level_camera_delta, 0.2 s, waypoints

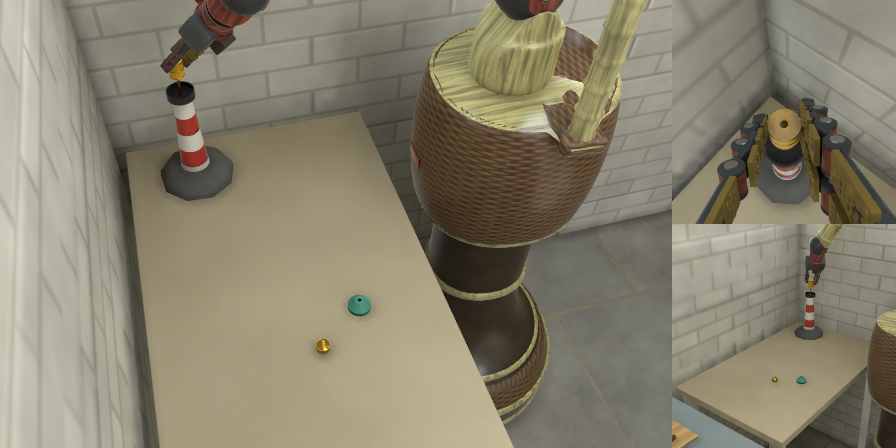R -294 776 1070, -56 74 37, 54 0 84, 28. Camera 1086, 0 76 65, 100 -1 0

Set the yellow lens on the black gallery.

R500525500500500500473
